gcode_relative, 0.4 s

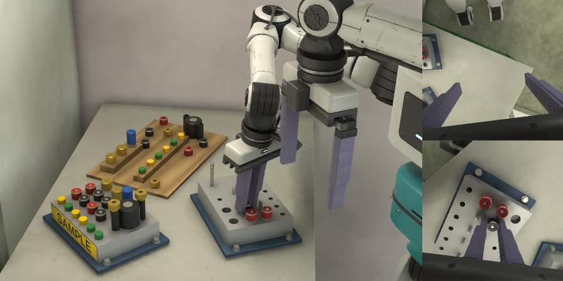R 369 -280 74, 4 -13 -99, 96 28 0, 21. L 437 57 345, 0 0 -100, 0 100 0, 128. Base. Camera 946 826 894, -36 -80 -47, -91 40 1

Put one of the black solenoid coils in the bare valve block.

T1 G91 G1 X0.1 Y0.0 Z1.2 A0.2 B0.0 C0.0 S36.0
